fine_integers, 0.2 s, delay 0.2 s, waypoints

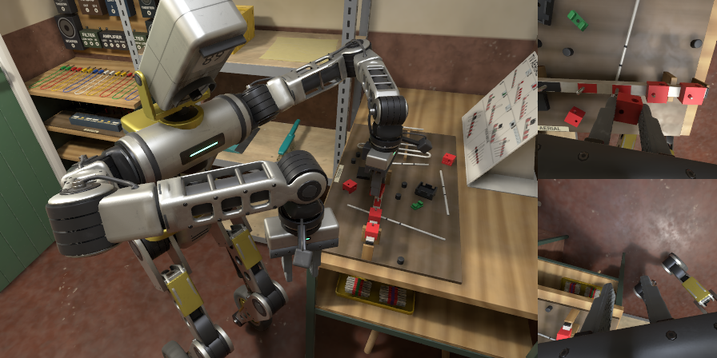R 455 -50 1011, 0 0 -100, -54 -84 0, 35. L 380 308 947, 0 0 -100, 29 -96 0, 29. Base. Camera 743 -359 1547, -60 52 -61, 68 73 -5
45509,-4992,101064,-30152,8793,-11,3467,37974,30755,94725,-31074,-4537,-31,2880,0,0,0

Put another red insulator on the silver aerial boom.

45494,-5083,101067,-30151,8793,-11,3467,37990,31846,94084,-30590,-7094,-29,19,0,1,-7
